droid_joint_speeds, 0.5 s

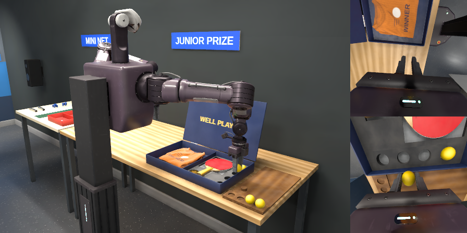R joints 87 62 -113 94 -65 -3 32, 452 -354 887, -1 0 -100, 100 0 -1, 35. L joints 125 46 -125 125 -66 16 76, 399 169 1057, 0 -7 -100, -100 -1 0, 16. Torso joints 810. Base. Camera -671 -1018 1500, 69 67 -27, 69 -72 -1

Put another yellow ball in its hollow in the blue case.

[-0.06, -0.32, 0.06, -0.27, 0.00, 0.05, 0.07, 0.70, 0.00, 0.00, 0.00, 0.00, 0.00, 0.00, 0.00, 0.86, 0.000, 0.000, 0.000, 0.000]
